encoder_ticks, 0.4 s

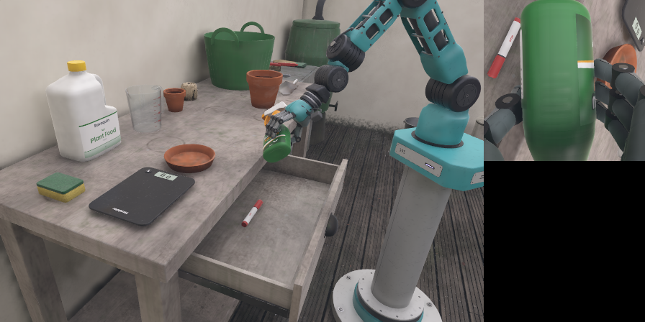R joints 7 36 112 -9 -13 -2, 629 -25 973, 71 7 -70, 70 -8 71, 45, tips 0 -34 121, 19 26 123, 0 26 123, -19 25 123. Camera 1063 767 1361, -34 -82 -46, -93 36 3
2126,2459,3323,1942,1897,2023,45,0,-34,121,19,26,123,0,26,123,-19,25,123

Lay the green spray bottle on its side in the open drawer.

2111,2526,3378,1855,1804,2127,30,0,-4,113,19,10,119,0,11,119,-19,9,119
